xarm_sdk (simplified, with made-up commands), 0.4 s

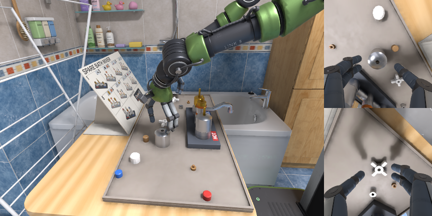R 654 -268 59, 0 1 -100, -74 -67 0, 60, tips 0 -39 146, 12 38 146, -12 37 146. L 675 120 94, 0 1 -100, 74 -67 0, 73, tips 0 46 145, 12 -44 146, -12 -45 146. Base. Camera 606 650 406, 11 -90 -43, -99 -11 -3
right.set_servo_cartesian([654.4, -268.3, 58.7, -179.7, 0.2, -48.1])
right.set_gripper_position(401)
right.move_thumb(0.0, -39.1, 145.7)
right.move_index(11.5, 37.6, 146.1)
right.move_middle(-11.5, 37.5, 146.4)
left.set_servo_cartesian([674.6, 119.6, 94.2, -179.8, -0.3, 47.7])
left.set_gripper_position(493)
left.move_thumb(0.0, 45.8, 145.1)
left.move_index(11.5, -44.4, 146.2)
left.move_middle(-11.5, -44.6, 146.3)
base.move(0.0, 0.0, 0.0)

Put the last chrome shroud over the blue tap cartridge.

right.set_servo_cartesian([654.4, -268.2, 58.7, -179.7, 0.2, -48.1])
right.move_thumb(0.0, -39.0, 145.7)
right.move_index(11.5, 37.9, 146.1)
right.move_middle(-11.5, 37.8, 146.4)
left.set_servo_cartesian([674.6, 119.9, 91.3, -179.9, -0.4, 47.8])
left.set_gripper_position(497)
left.move_thumb(0.0, 46.1, 145.1)
left.move_index(11.5, -44.8, 146.2)
left.move_middle(-11.5, -44.9, 146.3)
base.move(-0.1, 0.0, 0.0)
